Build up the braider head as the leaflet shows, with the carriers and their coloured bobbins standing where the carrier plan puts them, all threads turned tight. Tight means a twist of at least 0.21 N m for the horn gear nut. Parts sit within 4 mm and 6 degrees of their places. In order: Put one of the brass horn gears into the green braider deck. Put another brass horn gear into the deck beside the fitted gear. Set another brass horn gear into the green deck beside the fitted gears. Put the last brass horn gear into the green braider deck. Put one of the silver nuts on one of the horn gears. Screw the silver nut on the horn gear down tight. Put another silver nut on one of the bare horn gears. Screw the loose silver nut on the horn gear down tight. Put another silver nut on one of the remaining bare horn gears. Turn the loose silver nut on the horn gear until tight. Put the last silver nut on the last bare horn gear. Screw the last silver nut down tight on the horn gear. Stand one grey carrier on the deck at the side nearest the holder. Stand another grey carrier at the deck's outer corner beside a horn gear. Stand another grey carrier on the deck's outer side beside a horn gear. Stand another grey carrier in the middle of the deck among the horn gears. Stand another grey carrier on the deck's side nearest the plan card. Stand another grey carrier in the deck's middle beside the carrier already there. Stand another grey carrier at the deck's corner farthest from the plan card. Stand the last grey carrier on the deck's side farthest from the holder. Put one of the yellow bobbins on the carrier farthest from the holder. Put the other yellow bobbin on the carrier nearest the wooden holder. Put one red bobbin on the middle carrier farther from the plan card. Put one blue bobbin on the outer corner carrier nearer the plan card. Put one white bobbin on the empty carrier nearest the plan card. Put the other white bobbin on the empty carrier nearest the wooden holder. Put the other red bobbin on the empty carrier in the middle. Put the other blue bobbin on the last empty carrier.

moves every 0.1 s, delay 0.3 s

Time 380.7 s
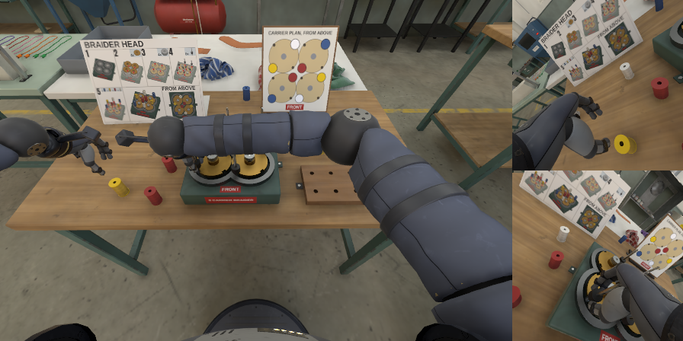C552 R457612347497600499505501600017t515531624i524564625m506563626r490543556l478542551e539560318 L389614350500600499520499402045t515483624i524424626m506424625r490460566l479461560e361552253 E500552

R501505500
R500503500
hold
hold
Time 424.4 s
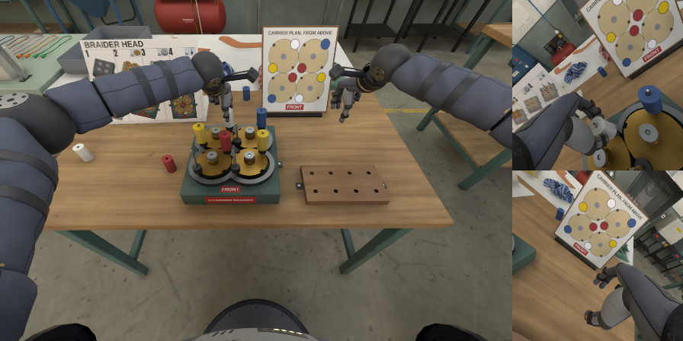C552 R564599390500600500496500600051t515514625i524579626m506579625r490540566l478539559e611550298 L476603394502600501503501400025t515476625i524435626m506436625r490457556l478458551e414551315 E500552

Lt500501500i500499500m500499500
Lt500502500i500498500m500498500
Lt500503500i500497500m500496500
Lt500504500i500496500m500496500
Lt500510500i500486500m500486500r500500503l501502502
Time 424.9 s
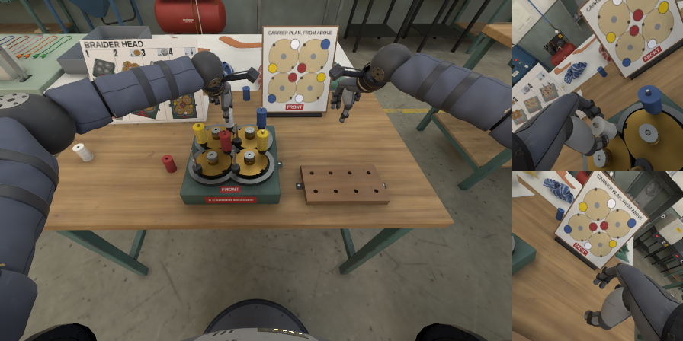C552 R564599390500600500496500600051t515514625i524579626m506579625r490540566l478539559e611550298 L476603394502600501503501400028t515478625i524434626m506435625r490457556l478458551e414551315 E500552

Li500486499m500486500r500501504l501503503
Lt500506500i500490499r500502507l500502505
Lr500501504
Lr500500504l500500502
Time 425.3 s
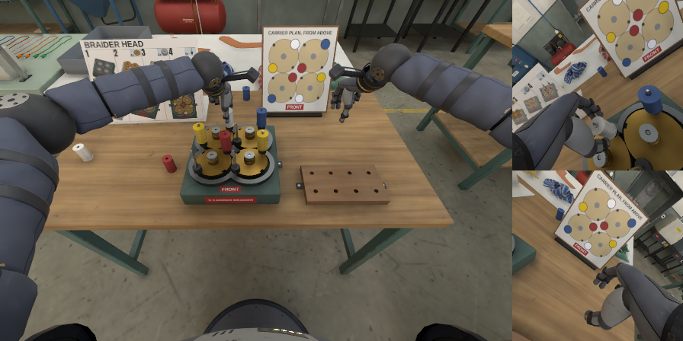C552 R564599390500600500496500600051t515514625i524579626m506579625r490540566l478539559e611550298 L476603394502600501503501400044t515485625i524425626m506426626r490458557l479459552e414551315 E500552

Lr500500502l501500502
Lt500499500r500500502
Lr500500502
Ll500500502
L500497500r500501501
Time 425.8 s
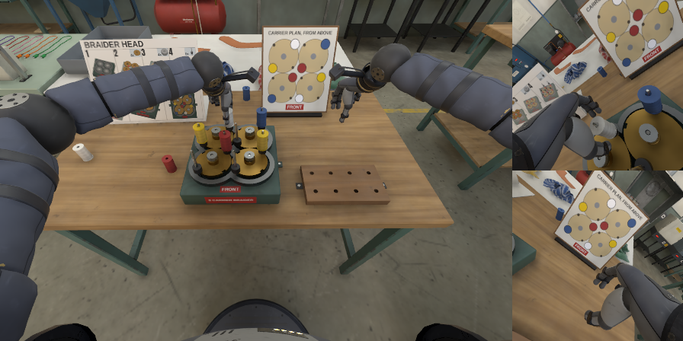C552 R564599390500600500496500600051t515514625i524579626m506579625r490540566l478539559e611550298 L476603394502600501503501400054t515488625i524418625m506419625r490459564l479461558e414551315 E500552

L499493499r500501501
L498487499
L494482499
L484481498
L472483497
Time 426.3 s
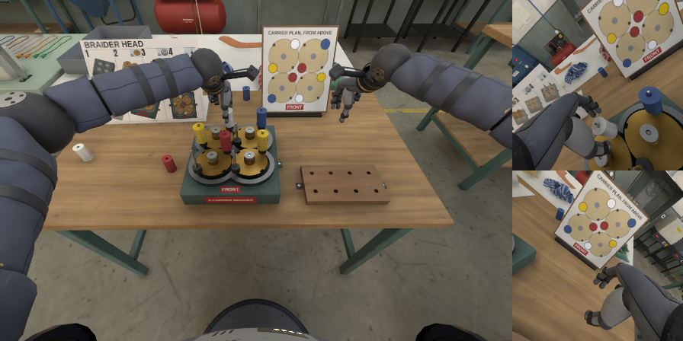C552 R564599390500600500496500600051t515514625i524579626m506579625r490540566l478539559e611550298 L476601393502600501503501400054t515488625i524418625m506419625r490460566l478461559e414551315 E500552

L460490495
L451496494e466495482
L447499494499500501500e465498479
L446499494e467500477
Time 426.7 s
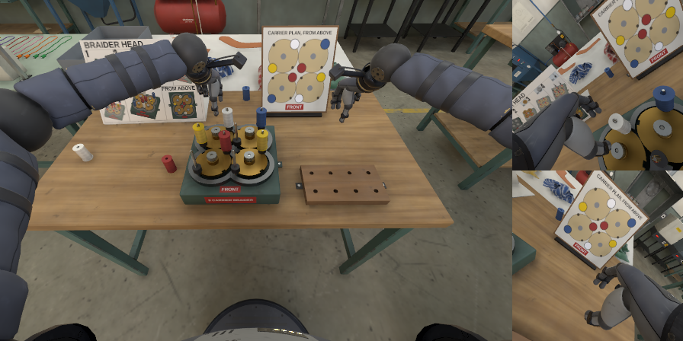C552 R564599390499600500496500600051t515514625i524579626m506579625r490540566l478539559e611550298 L467594393502600501503501400054t515488625i524418625m506419625r490460566l479461559e408548313 E500552

L446500493
L446500493
L446499494
L445501493
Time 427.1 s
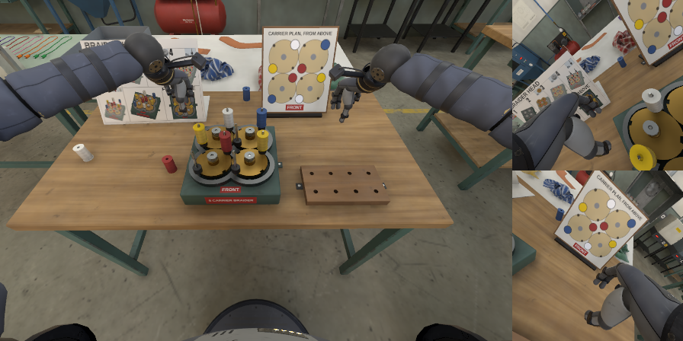C552 R564599390500600500496500600051t515514625i524579626m506579625r490540566l478539559e611550298 L443593390501600500503500400054t515488625i524418625m506419625r490460566l479461559e394546304 E500552

L446500493e479500477
L447500494e482498478
L447504494
L447508494
